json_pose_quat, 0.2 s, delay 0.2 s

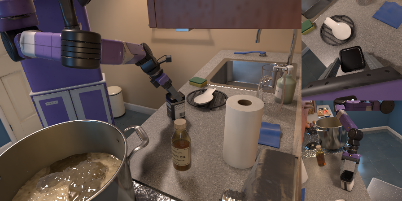R 346 569 121, -7 53 -85, 99 13 0, 81. Camera 1233 298 588, -87 15 -46, 22 97 -10
{"arm": {"position": [0.346, 0.569, 0.121], "rotation": [0.207, -0.634, -0.723, -0.182], "gripper": 0.081}}

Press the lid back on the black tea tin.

{"arm": {"position": [0.346, 0.568, 0.110], "gripper": 0.071}}
